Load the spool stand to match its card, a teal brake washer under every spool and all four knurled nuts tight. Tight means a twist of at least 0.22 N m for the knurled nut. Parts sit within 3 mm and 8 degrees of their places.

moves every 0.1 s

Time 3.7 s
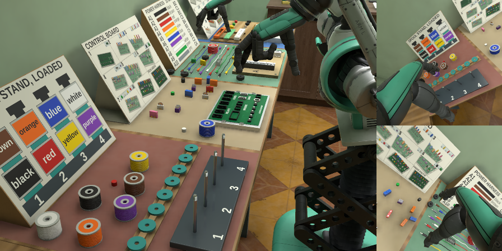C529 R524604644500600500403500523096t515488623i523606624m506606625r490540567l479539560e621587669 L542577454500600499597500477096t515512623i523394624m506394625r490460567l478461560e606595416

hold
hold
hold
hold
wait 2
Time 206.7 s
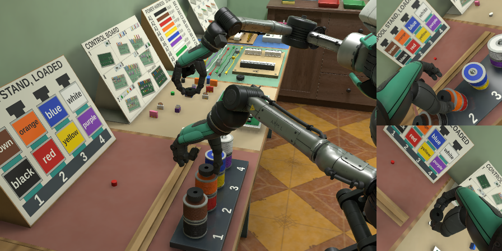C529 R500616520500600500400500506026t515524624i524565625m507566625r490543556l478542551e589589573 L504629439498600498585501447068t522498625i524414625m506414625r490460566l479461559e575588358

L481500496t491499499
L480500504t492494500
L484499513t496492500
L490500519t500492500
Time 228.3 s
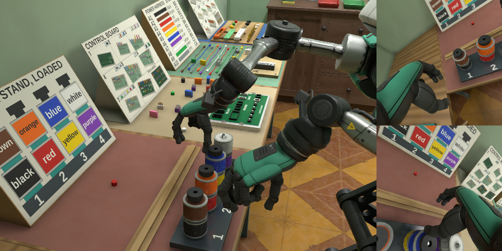C529 R503629467499600501415499553059t523512625i524586625m506586625r490540566l479539560e565582530 L528618392500600500600500493046t515484624i524423626m506423625r490460565l479461559e613591335

R522500506t488499499
R522499494t492496499
R518499486t498495500
R510500482t502496500
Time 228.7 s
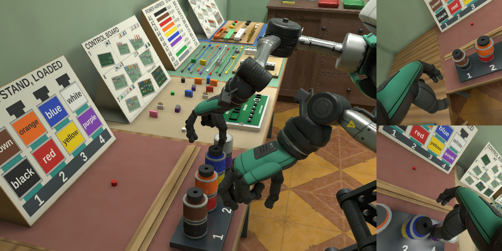C529 R512629466499600501415499553061t510510624i524586625m506586625r490540566l479539560e565582532 L528617393500600500600500493046t515484624i524423626m506423625r490460565l479461559e613591335

R502500481t505497500
R499500488t506498500
Rt506500501
R500500500
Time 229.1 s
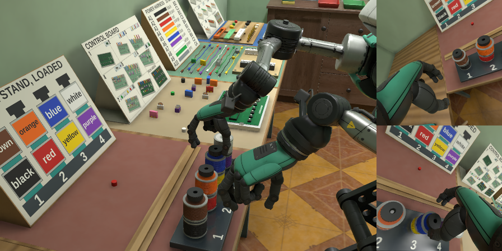C529 R512629461499600501415499552066t515505624i524586625m506586625r490540566l479539560e564582528 L528617393500600500600500493046t515484624i524423626m506423625r490460565l479461559e613591335

Rt503502500
hold
Rt501503500
R500500500
Rt500503500
R499500500t499503500
hold
R500500500
hold
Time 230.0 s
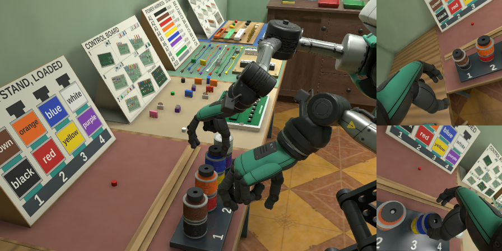C529 R512629461499600501415499552065t516506624i524586625m506587625r490540566l479539560e564582527 L528617393500600500600500493046t515484624i524423626m506423625r490460565l479461559e613591335

R504500498500490500500t499501500i500494500m500494500
R512499493500472500500i500489500m500489500e503504521
R513499492500459500500t499504500i500499500m500499500l500500499e506506532
R508499496500455500500t500511500i500499500m500499499r500500498l500500498e509506537
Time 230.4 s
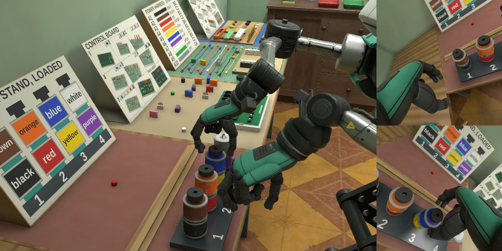C529 R516629458499600502402499520056t515508624i524579625m506579626r490540566l479539560e566583535 L528617393500600500600500493046t515484624i524423626m506423625r490460565l479461559e613591335

R503499499499454500500t500502500i500497500m500497500r500500501l500500499e511507536
R501500500499454499500t500504500r500500501l500500501
R500499500499455499500t500504500i500495500m500495500l500500501
R500500500499455500500
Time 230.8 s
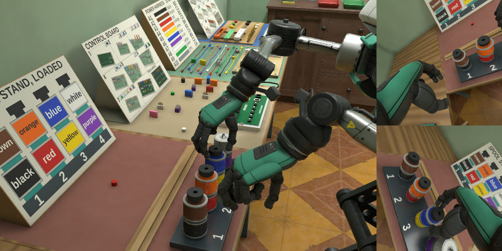C529 R517629458499600502411500454046t515515624i524576625m506576625r490540566l479539560e570587548 L528617393500600500600500493046t515484624i524423626m506423625r490460565l479461559e613591335

R500499500499465501500t500504500i500499500
R500499500499482500500t500503500i500498500m500497500
Rt500501500i500500499m500499500
R500499500t500501500i500501500
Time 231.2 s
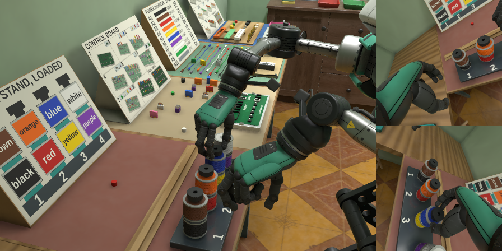C529 R517629458498600501430500428039t515519624i524573625m506573625r490540566l479539560e571590551 L528617393500600500600500493046t515484624i524423626m506423625r490460565l479461559e613591335

Ri500501500m500501500
Rt500505500i500495500m500495500
R500500500500498500500t500511500i500489500m500493500
Rt500505500i500493500m500495500
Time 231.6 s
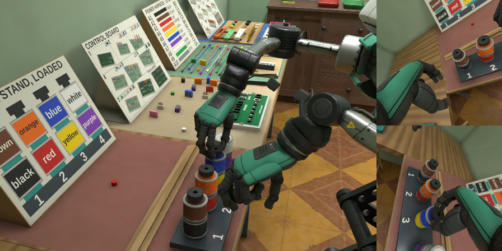C529 R517629458499600501432499427028t515525625i524567625m506569625r490540566l479539560e571590551 L528617393500600500600500493046t515484624i524423626m506423625r490460565l479461559e613591335

R500500500500501500500t500505500i500496500
R500500500500512500500t500505498m500497499
R500500500500530500500t501515496i499494498m500493497r500500497l500500498
R500500500500542500500t502523493i498490497m500489496l501500497
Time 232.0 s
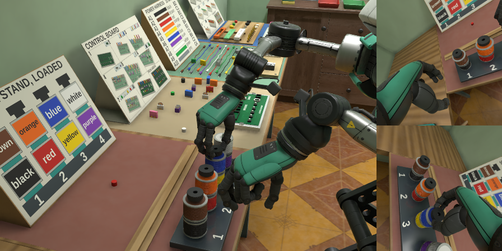C529 R517629458499600500414499450026t513527624i524566625m506569625r490540565l478539558e571588550 L528617393500600500600500493046t515484624i524423626m506423625r490460565l479461559e613591335

R500500500500546500500t505524493i498490497m500487496r500500497
R499499501501546500500t506523493i498490497m499487495r500500497l501501497
R499499501501547500500t508522493m499486495r500500497
R500499501501547501500r500500497l500500498
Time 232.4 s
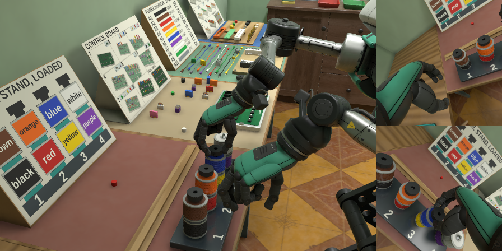C529 R516629457499600501401499515024t510528624i525565625m506569625r490540561l479540555e567583538 L528617392500600500600500493046t515484624i524423626m506423625r490460565l479461559e613591335

R500499502501547501500t510522493r500500497l500500498
R500499502500547500500e495490458
R501500503500547499500t513522493r500501498l500501498e500479457
R501499503501543499500e503480459
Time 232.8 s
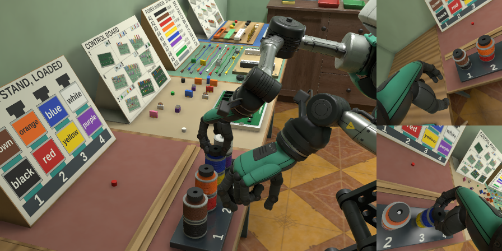C529 R516629457499600501432499573023t507528623i526564625m507569625r490541558l479540553e564578521 L528618392500600500600500493046t515484624i524423626m506423625r490460565l479461559e613591335

R502499503501537500500t517521493r500501498l500501498
R502499501500525500500
R501499500500512499500t519521493m499490496r499501499l500501499
Rt519520494m499492497
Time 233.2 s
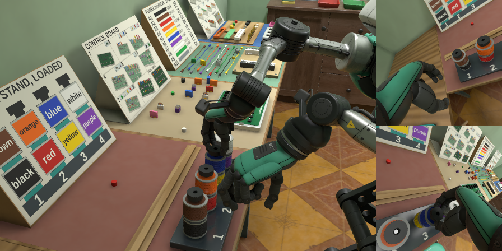C529 R516629458500600502456498590023t507528623i525566625m506566624r490541556l478542551e565577511 L528617393500600500600500493046t515484624i524423626m506423625r490460565l479461559e613591335

Rt518519494m499493497r499502499
Rt518519495
Rt518518495i496490497
R500499500499502500500
R500498499
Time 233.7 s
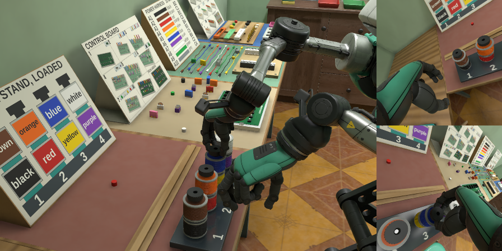C529 R516629458500600501455499590023t507528623i525566625m505566624r490543556l478542551e565577511 L528617393500600500600500493046t515484624i524423626m506423625r490460565l479461559e613591335

Rm500493498
hold
hold
R500499499500519500500e502501483
R501500500500535499500i496488497m500492497e506494466
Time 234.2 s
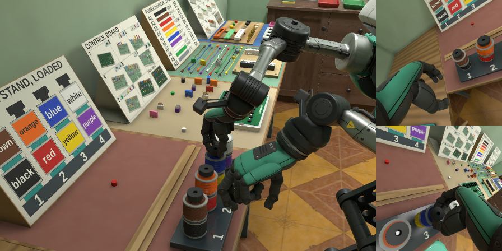C529 R516629458500600500464500593025t513527624i525567625m505568625r490543556l478542551e565577508 L528617393500600500600500493046t515484624i524423626m506423625r490460565l479461559e613591335

R502500500501537499500t513521493i496487496m500490496e509492463
R501499500500531500500t514523492m500489495e510492470
R500499500500519500500i497485495
Ri497484495m500490496
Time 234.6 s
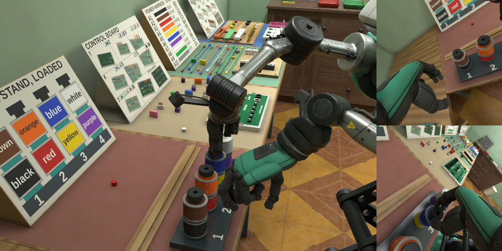C529 R516629458501600501506499600025t517528624i524568625m505567625r490543556l478542551e568574496 L528617393500600500600500493046t515484624i524423626m506423625r490460565l479461559e613592335

R501499500500502500500
hold
Rt507517495i498489497m500492497
R501499500500502500500t502506499i499496499m500497499
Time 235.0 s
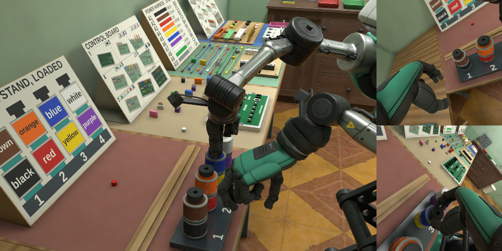C529 R516629458501600500507499600025t517528624i524568625m505567625r490543556l478542551e568574496 L528617393500600500600500493046t515484624i524423626m506423625r490460565l479461559e613592335

R501499500500503500500t500499500i500501500m500501500
R501499500500502500500t501499500m500501500
R502497500500499500500t501499500i499502500m500502500
R501486501t501498500i499502500m500502500e504487499
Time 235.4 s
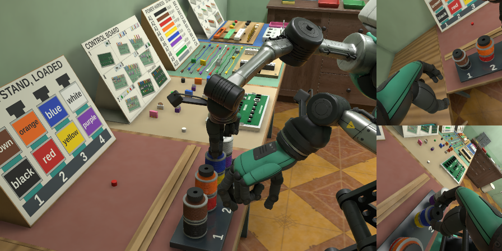C529 R516629458500600500508500600029t517525624i524570625m505569625r490543556l478542551e568574496 L528617393500600500600500493046t515484624i524423626m506423625r490460565l479461559e613592335

R501475505500499500500t500494500i499505500m500505500r500499501l500499501e507479500
R504476520500498500500t499488500i500511500m501511500r500499502e503476521
R508485538500497500500t499488500m501510500r500498506l501498505e498479546
R509495550500497500500r500499504l501499503e501479555
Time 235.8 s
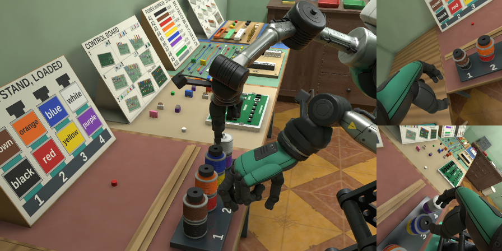C529 R518620466500600501504499600050t516515624i523580626m506579625r490541559l478540553e570565506 L528617392500600500600500493046t515484624i524423626m506423625r490460565l479461559e613591335

R509502554500496500500t499497500l501499505e506478551
R511505554500496499500r501498503l500499504e510482551
R511505553500496499500l500499504
R511505554501497499500r500499503
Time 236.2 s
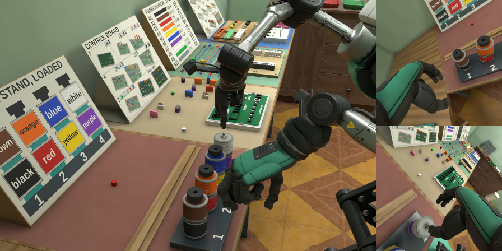C529 R522622489500600500498500600055t515512624i524582625m506581625r491539563l478539559e574557529 L528617393500600500600500493046t515484624i524423626m506423625r490460565l479461559e613591335

R511506554501497499500
R510506554500496500500
R510506554500496500500r500501501e523499545
R511505553501497500500r500501501
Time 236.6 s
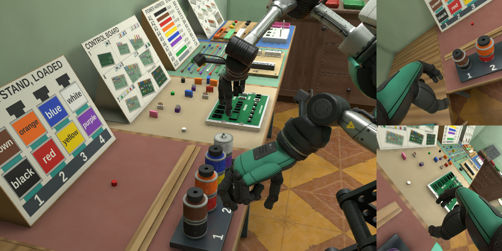C529 R527625512500600500493500600055t515512624i524582625m506581625r490539565l478539559e582557549 L528617393500600500600500493046t515484624i524423626m506423625r490460565l479461559e613591335

R511505553501497500500r500501501
R510506553500496499500
R510506553500496499500
R511506554501497500500
